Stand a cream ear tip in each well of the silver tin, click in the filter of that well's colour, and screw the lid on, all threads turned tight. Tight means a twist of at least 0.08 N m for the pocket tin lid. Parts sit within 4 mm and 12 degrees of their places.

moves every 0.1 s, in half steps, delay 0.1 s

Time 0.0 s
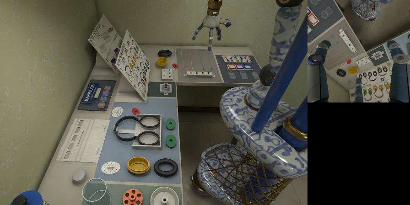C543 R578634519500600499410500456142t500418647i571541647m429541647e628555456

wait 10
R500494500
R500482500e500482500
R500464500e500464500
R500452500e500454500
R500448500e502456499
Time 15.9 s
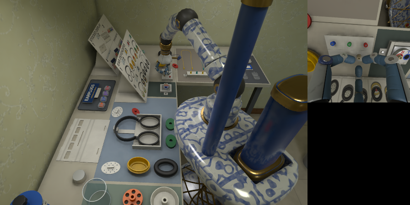C543 R521699535500600500450500413019t500482633i515509633m484509633e538585474

R500522500
R502520499
R502516499
R500512500
hold
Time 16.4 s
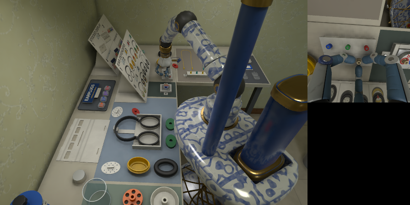C543 R521704535501600500450500413019t500482633i515509633m484509633e537588475

hold
Rt500503500i497499500m503499500
R500500500t500505500i496497500m504498500
Rt500505500i496497500m504497500
Rt500505500i496497500m504497500
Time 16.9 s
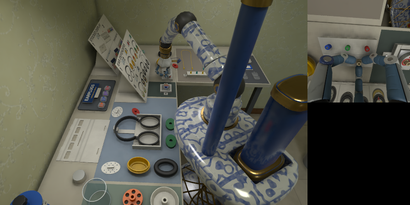C543 R521705535501600500450500413015t500485633i513508633m486508633e537589475

Rt500505500i495498500m504497500
Rt500500499i499500500m505498500
Rt500501498i498499498m502499498
Rt500503497i495497496m505498496
Rt500503498m503498496
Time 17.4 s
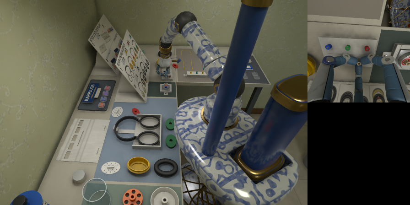C543 R521704535501600500450500413007t500488633i511506633m490505633e537588475

Rm503499498
hold
hold
R500494500
R500486500
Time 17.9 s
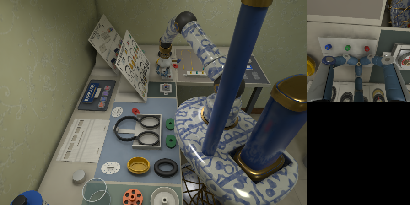C543 R521705535501600500450500413007t500489632i510506633m490505632e537589475

R500480500
R500478500i496497497m504498497
R500476500
R500474497500502500500
R501474486500514500500
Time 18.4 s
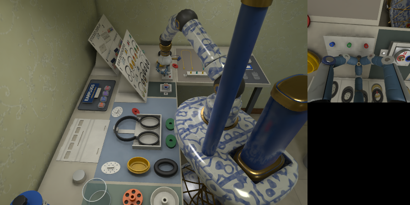C543 R521700535500600500450500413007t500489632i510506632m490505632e538585474

R502474472500524500500
R502480453500530500500
R503486439500532500500e483458462
R502490432500532500500
R502492429499532498500
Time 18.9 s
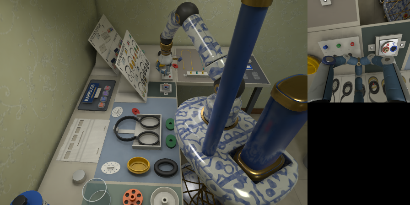C543 R521694528500600501436501423007t500489632i510506632m490505632e536576467

R503502428497532500500
R502512429498532501500
R501510438500530500500
R502504451500530500500
R501504467497524500500i496496497
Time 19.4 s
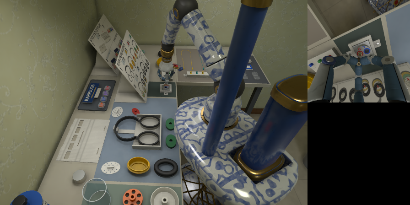C543 R522695508501600501415501448007t500489632i510506632m490505632e533567458

R501506480497516500500
R499504490
hold
hold
hold
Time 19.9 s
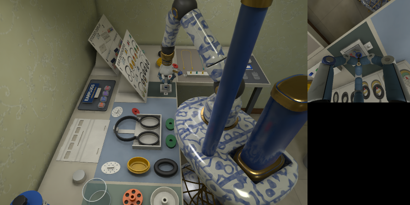C543 R522696503501600500409501459007t500489632i510505632m490505632e531566456

R500508500
R503518500
R501524502
R500524500
R500520500
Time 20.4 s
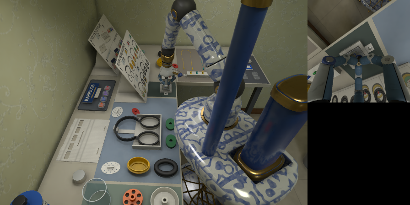C543 R522700503501600500409501459007t500489632i510505632m490505632e531568458

R500516500t500502499i497498498m503498498
Rt500501499i499499499m501499499
R500502500t500499500i501500500m499500500
Rt500498500i501501500m499501500
Rt500498500i502501500m498501500
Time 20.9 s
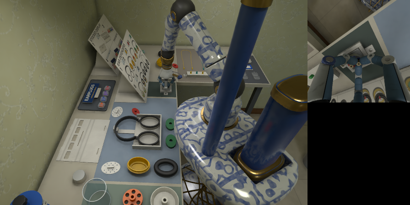C543 R522702503501600500409501459008t500488632i511505633m489505632e530570459

Rt500497500i502502500m498502500
Rt500495500i504503500m496503500
Rt500496500
hold
Ri501501500
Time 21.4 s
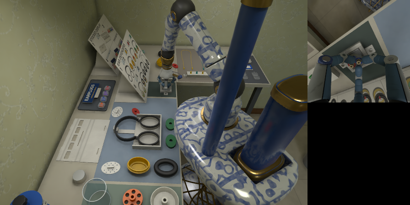C543 R522702503501600500409501459019t500482632i515508633m485509632e531570459

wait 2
R500486500e495492491
R500474503500502500500
R503474516500512500500
R509480532500522500500
R515484553500526500500
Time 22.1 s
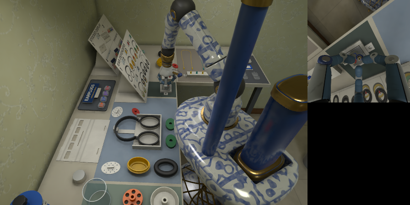C543 R523698504501600500407501462019t500482632i515509633m485509632e530569458

R520488568500528500500
R520498578500528500500
R523506581500528500500
R519506571500528500500
R516504555501526502500
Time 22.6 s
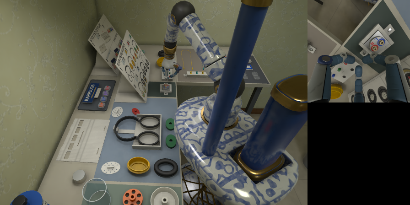C543 R527697522501600499401501487019t500482632i515509633m485509632e532576465

R512506538503520500500
R507510523503514500500
R502508511
R501502504500502500500
hold
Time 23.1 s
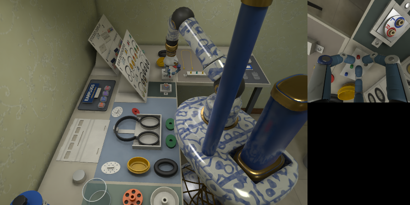C543 R530699531501600500400501503019t500482632i515509633m485509632e533582469

hold
R502510499
R502520499e495514504
R500524500e494518505
R500520500e497514505
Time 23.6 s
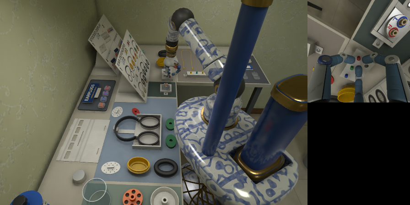C543 R531701531501600500400501503019t500482632i515509633m485509632e532584470

R500516500e500510506
R500512500e500506503
R500506500e501504502
hold
hold
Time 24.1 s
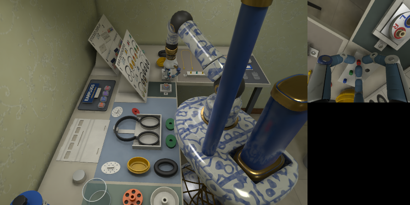C543 R530705531501600500400501503019t500482632i515508632m485509632e532586471

Rt500503500i498499500m502499500
Rt500505500i496498500m504498500
hold
Rt500504500i496498500m504498500
Rt500504500i496498500m504498500
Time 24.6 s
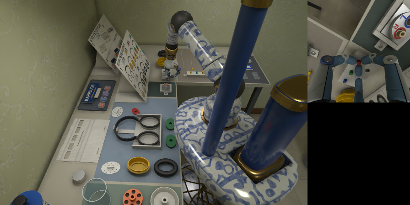C543 R530705531501600500400501503012t500486632i512507632m488507632e532586471

Rt500504500i496498500m504498500
Rt500499500i499500500m500499500
Rt500501499i497499498m502498498
Rt500502498i496498497m504498497
Rt500503498
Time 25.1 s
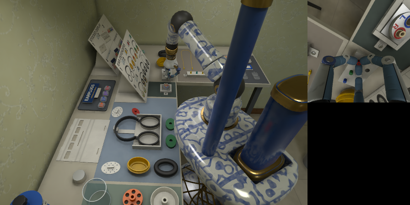C543 R530705531501600500400501503007t500488632i510506632m490506632e532586471

Rt500503498
Ri496498498
hold
R500498500
R500492500
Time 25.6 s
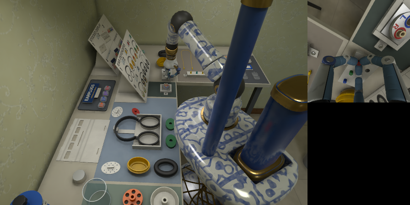C543 R530705531501600500400501503006t500489632i509505632m490506632e532586471

R500486500
R502478499
R500474497500502500500
R497466487500514500500
R490462474500526500500
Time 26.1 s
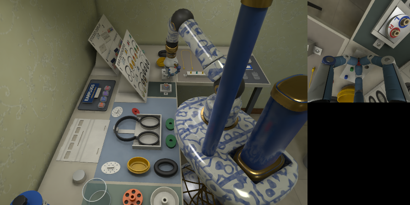C543 R530701531501600500400501504006t500489632i509505632m490506632e533583470

R486470457500530500500
R481482445498532501500e474468459
R479494436498532501500
R477502435500532500500
R481504442499532498500
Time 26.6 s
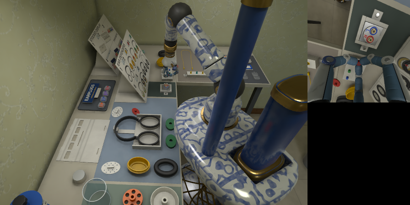C543 R527694521500600500404500527006t500489632i509505632m490506632e528574460

R485504455499532498500
R489504470500524500500
R494506481498516501500
R498504491
hold
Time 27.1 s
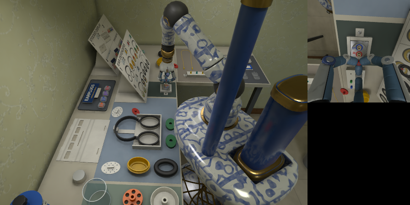C543 R523695508500600500415500552006t500489632i509505632m490506632e523571454

R499500498500500500500
Rt500502499i496497497m504498497
R500500500
R501510502
R501520502
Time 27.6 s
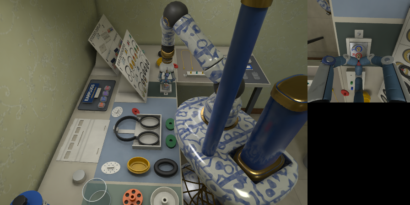C543 R523696508500600500415500553006t500489632i509505632m490506632e523572454

R500522500
R500518500
R502512499
R500508500
R500504500
